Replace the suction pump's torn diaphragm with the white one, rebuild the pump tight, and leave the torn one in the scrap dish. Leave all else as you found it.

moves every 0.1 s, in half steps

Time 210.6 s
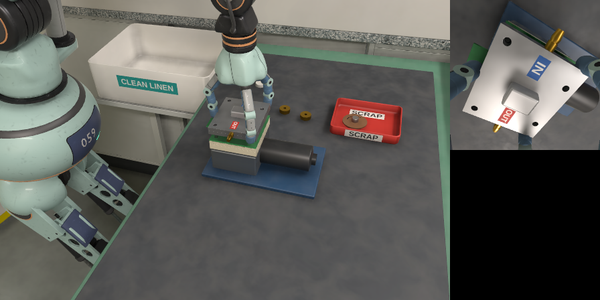C541 R500619413500600500594500466113t500442648i559534647m441534647e438500434

R498504501
R498504501
R500506500
R500506500
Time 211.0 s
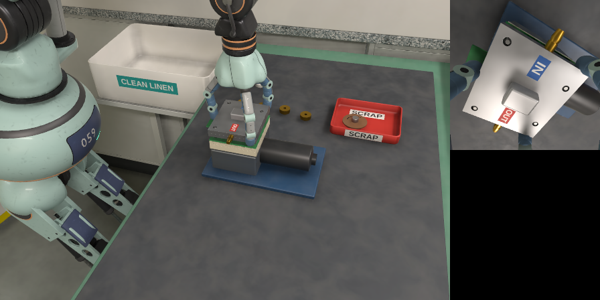C541 R500620413500600500594500466113t500442648i559534647m441534647e439500434

R500506500
R500508500t500517499i461486498m539486498
R500508500
R500504500
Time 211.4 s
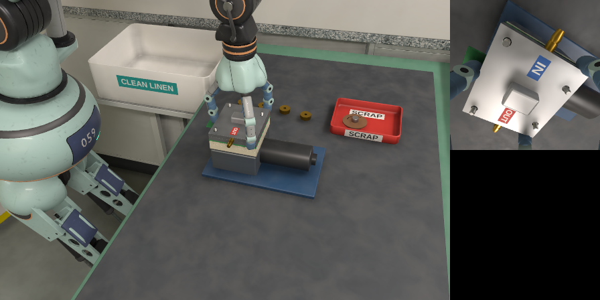C541 R500622413500600500594500466113t500442648i559534647m441534647e440501434

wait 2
R500502500t500511500i476490501m524490501
Rt500502500i494498501m506498501
Rt500498500i501501500m499501500
R500496500t500497500i503502500m497502500
R500468500t500492500i505503500m495503500
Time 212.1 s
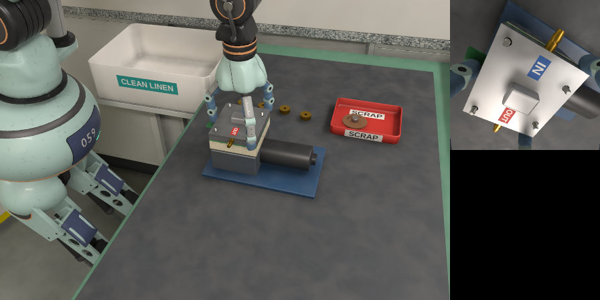C541 R500622413500600500594500466120t500439648i562536647m438536647e440501434

R500444500t500483500i510506500m490506500
R498456501i507504500m493504500
Rt500490499i502501500m498501500
Ri498499500m502499500
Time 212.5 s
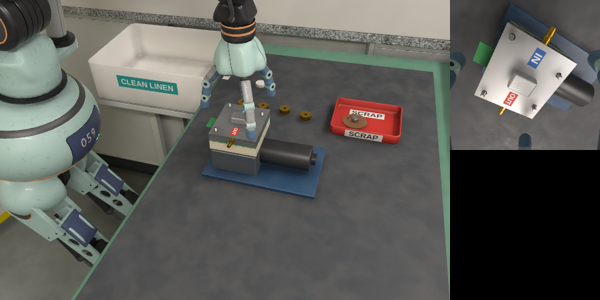C541 R500614413500600500594500466142t500423647i570540647m431540647e436498435

R502500499
hold
hold
R505492503500498500500t500512500i490494500m509495500
R511484509500496500500m510494500
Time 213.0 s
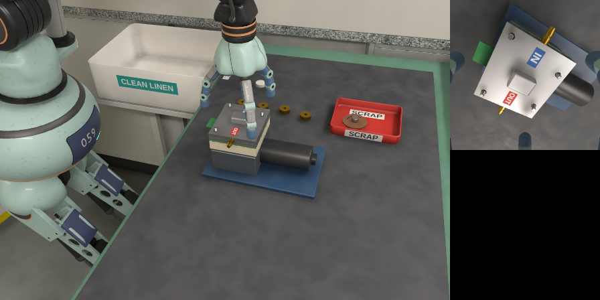C541 R500614413500600500594500466140t500422647i568539647m433539647e436498435

R520486517500494500500i491495499m509495499
R525492523500494500500t500505499i491495499m508495499
R532496528500494500500t500504500i490495500m509495500
R537498531500494500500t500505500i489494500m510494500
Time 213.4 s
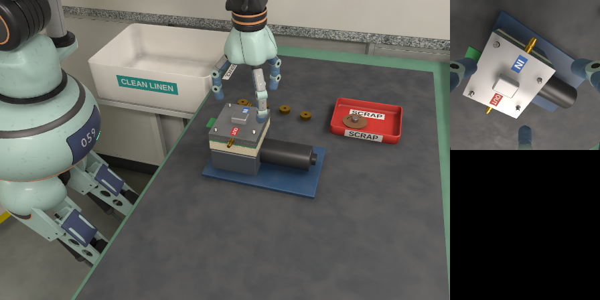C541 R506611418500600500596500471108t500436647i553530646m447531647e438499437

R539500533500494500500t500506500i489494500m511494500
R539502533500494500500t500508500i490494500m510494500
R539500533500494500500t500508500i490494500m510494500
R539500533502494499500t500509500i490494500m510494500
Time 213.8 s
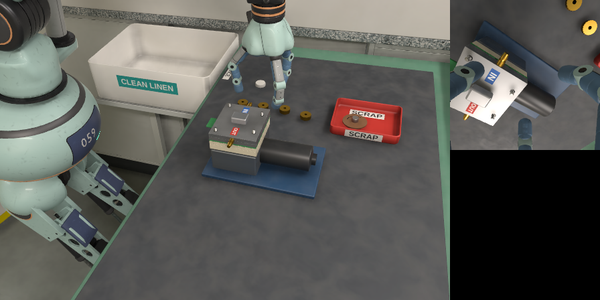C541 R514611425499600500597500475084t500444647i540524647m459524647e443502439

R539500533502494499500t500508500i490494500m510494500
R539502533500494500500t500508500i490494500m510494500
R540500534500494500500t500511500i490494500m511494500
R539500533500494500500t500512500i490494500m511494500
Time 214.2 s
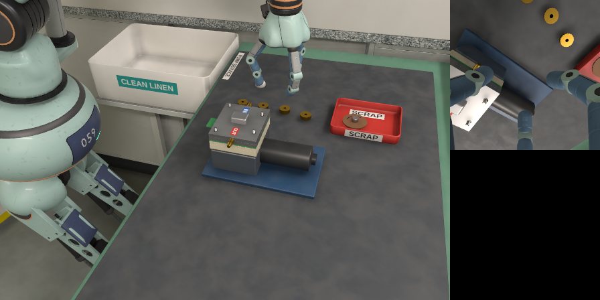C541 R522611431499600500598501479062t500453647i530518647m469518647e448506442

R539500533t500512500i496497500m509495500
R539502533502494499500t500512500i495497500m505497500
R537508531502494499500t500512500m503498500
R533516530500494500500t500503499i495497499m504497499
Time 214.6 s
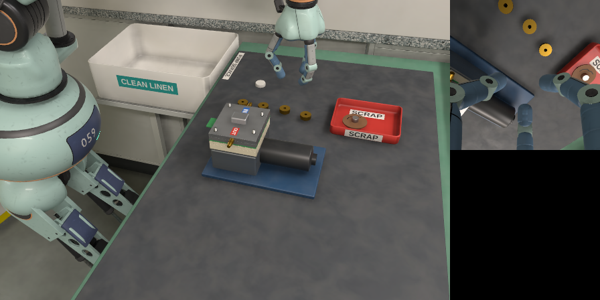C541 R531612439499600500599501484037t500470647i522513647m479512647e454511444

R529530525499494498500t500508496i486492494m513492494
R521540519500494497500t500504499i496498498m504498498
R515546511502494499500t500512497i489494495m511494495
R509548508500494500500t500516494i485491491m516491491
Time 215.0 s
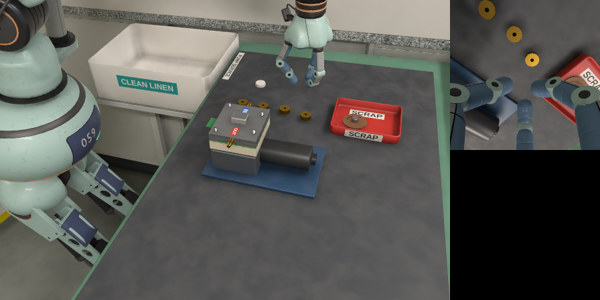C541 R536620444500600500599500489019t500478645i514508643m487508643e459518446

R508550506500494500500t500498501i504502502m496502502
R508548506500494500500t500493504i512507506m488507506
R508544506500494500500t500490505
R505540506500494500500m492505503
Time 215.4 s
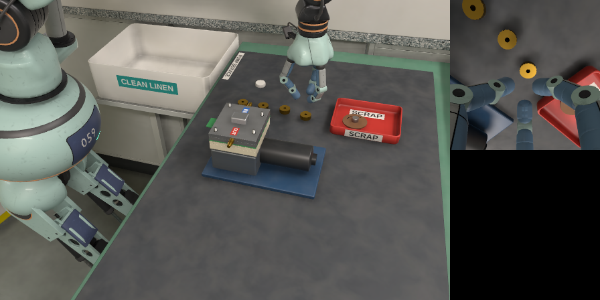C541 R538631445499600500600501493026t500478646i518510646m483510646e464524447

R504534505499494498500
R503526503500494497500
R501514502
R502504499500500500500
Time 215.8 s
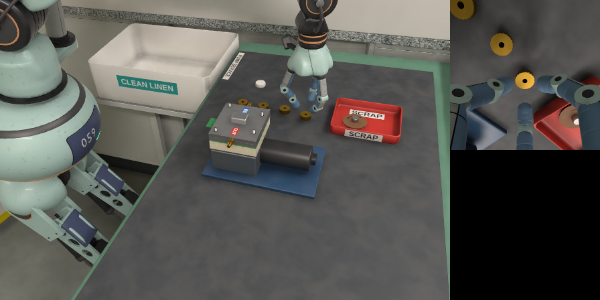C541 R539636446500600500600500497031t500476646i520512647m480511647e466526447

hold
hold
R498520501
R498540501
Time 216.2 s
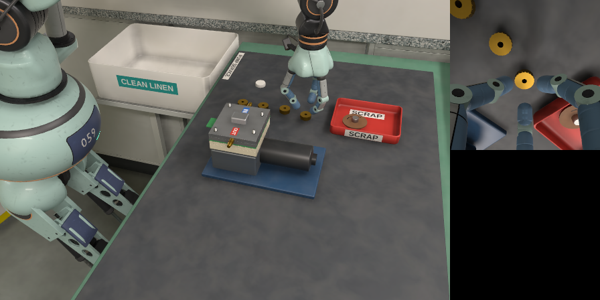C541 R539638446500600500600500497031t500476646i520512647m480512647e466528447

R498540501
R500528500
R499514498
hold
